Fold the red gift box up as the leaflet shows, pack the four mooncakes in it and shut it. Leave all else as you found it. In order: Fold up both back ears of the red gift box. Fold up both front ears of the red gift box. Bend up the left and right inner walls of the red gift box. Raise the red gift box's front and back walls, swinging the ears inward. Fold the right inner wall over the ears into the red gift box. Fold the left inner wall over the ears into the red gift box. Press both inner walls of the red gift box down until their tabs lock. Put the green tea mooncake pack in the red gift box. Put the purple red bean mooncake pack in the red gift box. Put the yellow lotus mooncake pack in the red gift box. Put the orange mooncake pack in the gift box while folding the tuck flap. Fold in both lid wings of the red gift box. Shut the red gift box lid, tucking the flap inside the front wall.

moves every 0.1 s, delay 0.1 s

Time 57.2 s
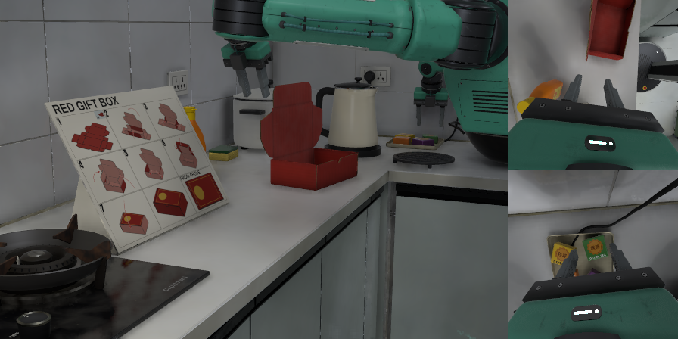C511 R650586857509595529595500470062e701513770 L498541677522593530581500441044e492495567

hold
R502512498500495500500
R503524498500490500500
R503525498500493500500
R500520498
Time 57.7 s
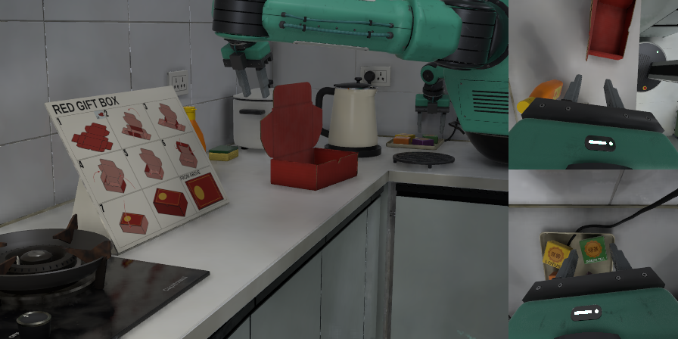C511 R651593857507595530598500479062e701514769 L498541677522593530581500441044e492495567

R500511498501499500500
R500502498
R500499499500500500500
hold
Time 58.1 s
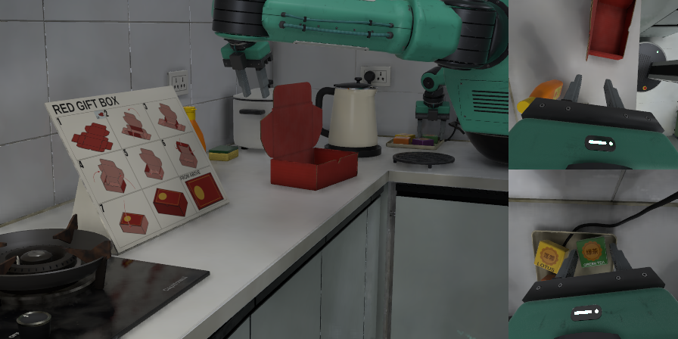C511 R651597857506595530598500480062e701516769 L498541677522593530581500441044e492495567

hold
R500499499500500500496
hold
R500499499501500501496
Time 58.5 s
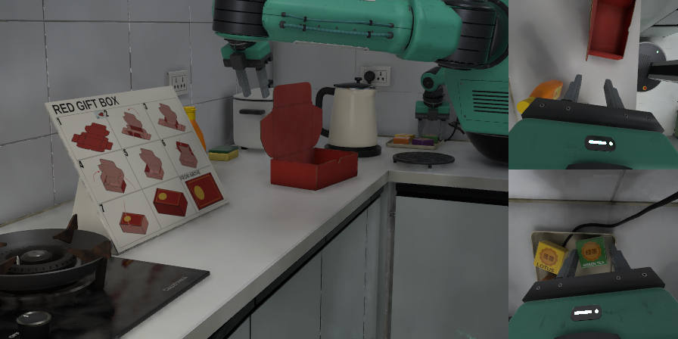C511 R651597857507595529598499480058e700516769 L498541677522593530581500441044e492495567

hold
R500499499500500500496
hold
R500498499500500500496
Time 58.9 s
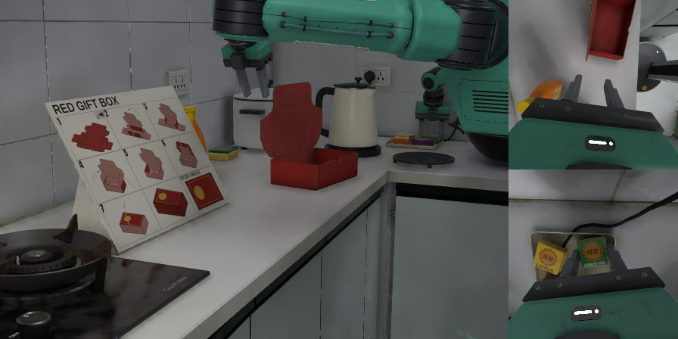C511 R651598857507595530598500479052e701516769 L498541677522593530581500441044e492495567

hold
R500495498
R499480497
R497466493500499500500
R490468478500496500500
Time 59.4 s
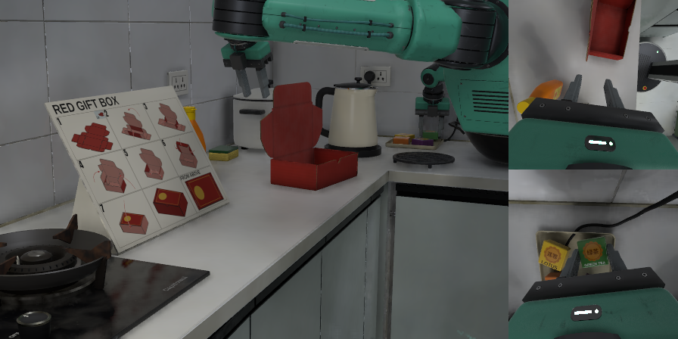C511 R651592857506595530598500480051e702515769 L498541678522593530581500441044e492495567

R480478463500493500500
R474486453500492500500e515493495
R470490447500491500500e512492496
R469492445500490500500
